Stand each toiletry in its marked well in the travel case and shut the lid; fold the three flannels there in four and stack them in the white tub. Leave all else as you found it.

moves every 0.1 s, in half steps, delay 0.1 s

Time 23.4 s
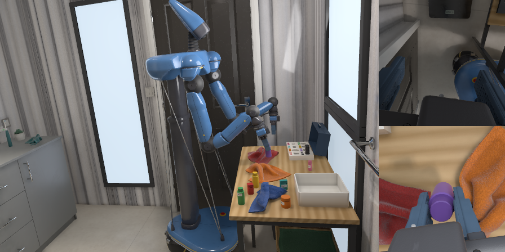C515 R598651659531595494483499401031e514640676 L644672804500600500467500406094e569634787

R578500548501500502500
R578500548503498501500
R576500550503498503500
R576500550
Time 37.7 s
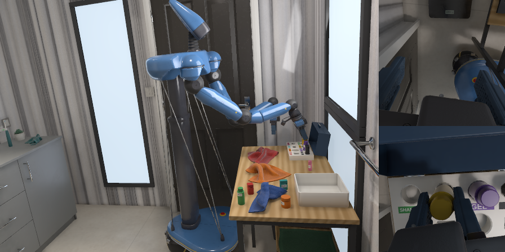C515 R666657707533594496487500401031e568608693 L644672804500600500467500406094e569634787

hold
R500504500
R500510500
R500518500
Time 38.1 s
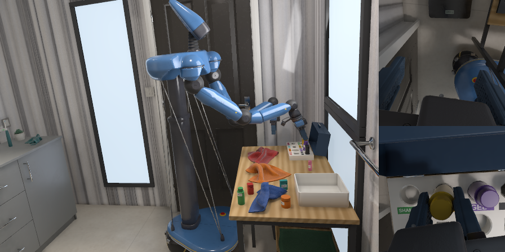C515 R666658706533594496487500401031e568608693 L644672804500600500467500406094e569634787

R500522500
R500524500
R499524498
R500520500
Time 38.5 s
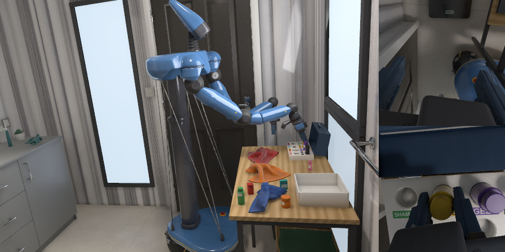C515 R666663706533594496487500401031e568608693 L644672804500600500467500406094e569634787

R500512500
R500504500
hold
hold
R500500500500500500511
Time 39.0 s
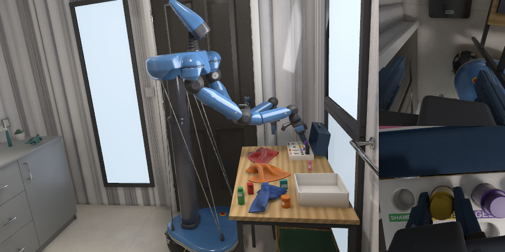C515 R666665706533594496487500401031e568608693 L644672804500600500467500406094e569634787

hold
hold
hold
hold
hold
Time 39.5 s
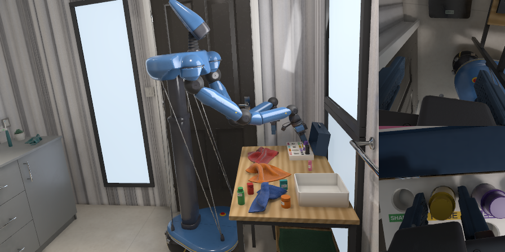C515 R666665706533594496487500401042e568608693 L644672804500600500467500406094e569634787

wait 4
R498498501
hold
R498500501
hold
hold
R498484501
R497468499
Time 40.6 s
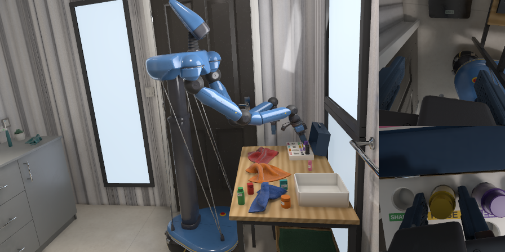C515 R666665707533594496487500401042e568608693 L644672804500600500467500406094e569634787

R493454498
R483444494
R460450485
R438464472
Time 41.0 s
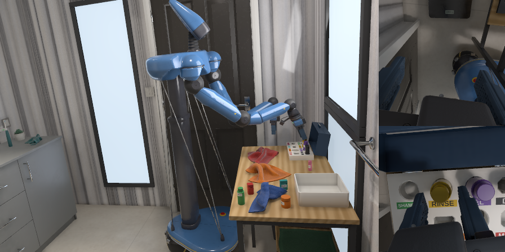C515 R663654706534594496487500401042e567610692 L644672804500600500467500406094e569634787

R427476459500502500500
R425486447500506500500 L499498498
R427494435498508501500
R430500426497510499500
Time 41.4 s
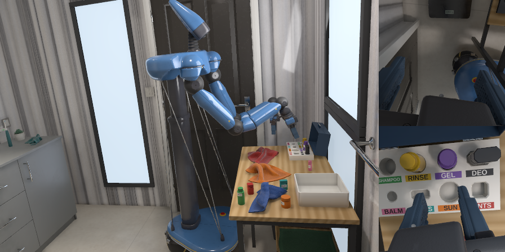C515 R647649696534594495484500401042e555622688 L644672804500600500467500406094e569634787

R431504423499510498500
R432504421500510500500
R432502421500512500500
R433502423499512498500
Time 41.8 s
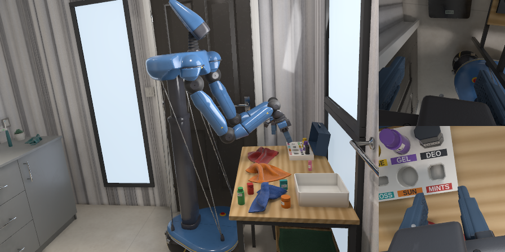C515 R632650679535593492477500403042e542630681 L644672804500600500467500406094e569634787

R433504423497512499500
R433504423497512499500
R433502423499512498500
R433502423499510498500
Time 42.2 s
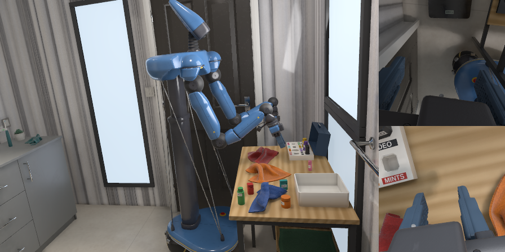C515 R617650662536593488468500405042e529636676 L644672804500600500467500406094e569634787

R432502421498510501500
R433502423498512501500
R433500425499512498500
R433500423499512498500
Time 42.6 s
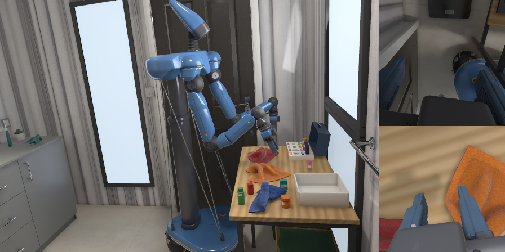C515 R601650644535592485460500408042e517639673 L644672804500600500467500406094e569634787

R433502423497512499500
R435502422497512499503
R437502423497512499500
R437502423497512499504
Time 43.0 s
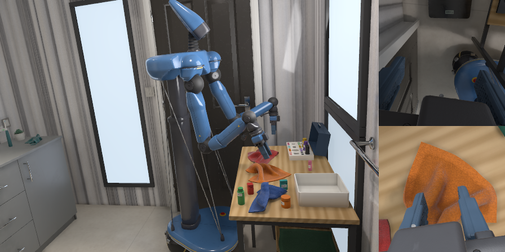C515 R586651627535592481452500412043e509640673 L644672804500600500467500406094e569634787

R439502422500512500500
R443502421500512500500
R445502420498512501500
R443502423498512501504
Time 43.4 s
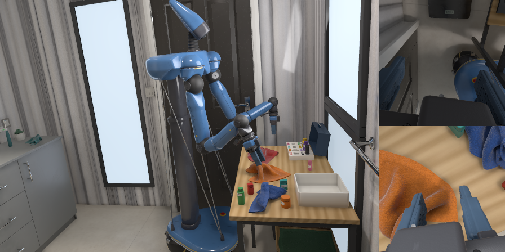C515 R573651610534591478445501417046e506640672 L644672804500600500467500406094e569634787

R443502423498512501500
R443500423498512501500
R443500423498512501500
R443502421500512500504
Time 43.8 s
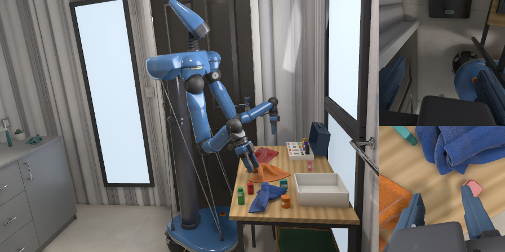C515 R560652592532591474437500422050e507640667 L644672804500600500467500406094e569634787

R445502422499512498500
R445502422497512499500
R446506424498508501500
R447510428
